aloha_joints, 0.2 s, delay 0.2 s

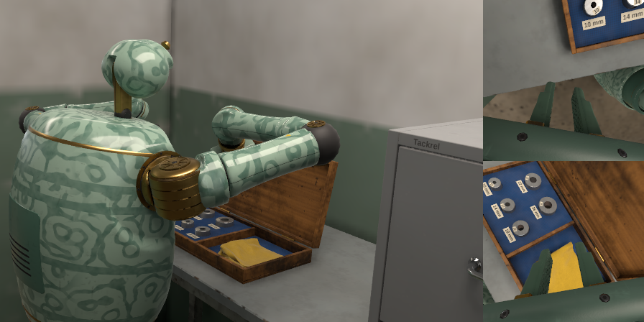R joints 113 19 -90 117 93 -81 52, 460 62 1079, 47 41 -78, 88 -32 36, 33. L joints 110 94 -91 127 137 -122 50, 340 422 1009, 1 0 -100, -42 -91 0, 24. Torso joints 292. Base. Camera -495 -1115 1474, 62 75 -23, 78 -63 5
[1.925, 1.637, -1.590, 2.218, 2.392, -2.121, 0.879, 0.22, 1.975, 0.323, -1.571, 2.034, 1.618, -1.406, 0.902, 0.30, 0.292, 0.000, 0.000, 0.000]

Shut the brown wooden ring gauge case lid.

[1.925, 1.637, -1.590, 2.217, 2.393, -2.121, 0.879, 0.22, 1.955, 0.275, -1.506, 1.758, 1.533, -1.333, 0.449, 0.30, 0.292, 0.000, 0.000, 0.000]
